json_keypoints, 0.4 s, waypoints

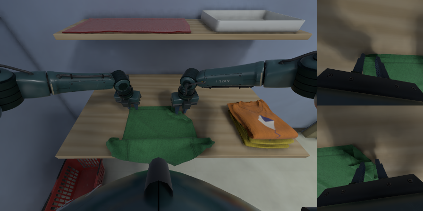R 526 -110 805, 15 3 -99, 15 -99 -1, 30. L 564 135 797, 28 -5 -96, -15 -99 1, 30. Base. Head 0 45. Camera 111 0 1259, 71 0 -71, 0 -100 0
{"right": {"points": [508.1, -113.1, 923.5, 521.9, -85.2, 805.0, 529.2, -134.7, 804.7]}, "left": {"points": [530.7, 141.4, 911.7, 560.2, 110.4, 796.9, 567.7, 159.9, 796.3]}, "base": [0.0, 0.0, 0.000], "head": [0.000, 0.786]}

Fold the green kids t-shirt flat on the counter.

{"right": {"points": [508.1, -113.2, 923.5, 521.9, -85.2, 804.9, 529.3, -134.7, 804.7]}, "left": {"points": [530.1, 141.3, 907.3, 560.0, 111.4, 792.5, 567.2, 158.5, 791.9]}, "base": [-0.1, 0.0, 0.000]}
